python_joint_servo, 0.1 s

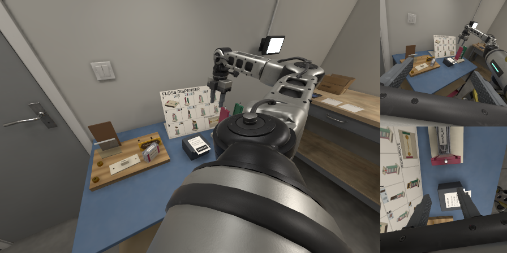R joints 77 112 -74 81 -86 95 90, 193 -671 269, 0 -1 -100, -86 51 0, 49. L joints 41 54 6 102 -44 89 -32, 375 247 496, 7 -98 -16, -99 -8 7, 110. Torso joints 471. Base. Head -66 37. Camera 76 -80 558, 33 -73 -60, -91 -41 0
right.servo_j([1.339, 1.963, -1.283, 1.406, -1.503, 1.654, 1.569])
right.gripper.move(0.049)
left.servo_j([0.714, 0.950, 0.109, 1.778, -0.775, 1.555, -0.559])
left.gripper.move(0.110)
torso.move(0.471)
base.move(0.000, 0.000, 0.000)
head.move(-1.150, 0.643)

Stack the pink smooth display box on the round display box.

right.servo_j([1.324, 1.922, -1.287, 1.525, -1.489, 1.625, 1.665])
left.servo_j([0.715, 0.950, 0.108, 1.777, -0.775, 1.555, -0.559])
head.move(-1.147, 0.642)
